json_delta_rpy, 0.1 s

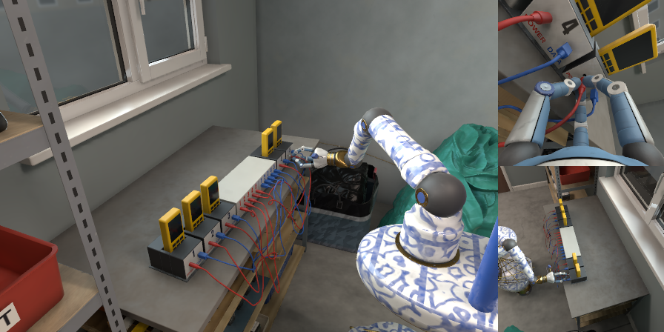R 606 -448 805, 99 3 -14, 9 -87 49, 5, tips 0 -9 145, 10 6 146, -10 5 146. Base. Camera 133 868 1501, 42 -78 -47, -89 -46 -4

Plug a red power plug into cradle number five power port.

{"arm": {"grip": 0.24}}
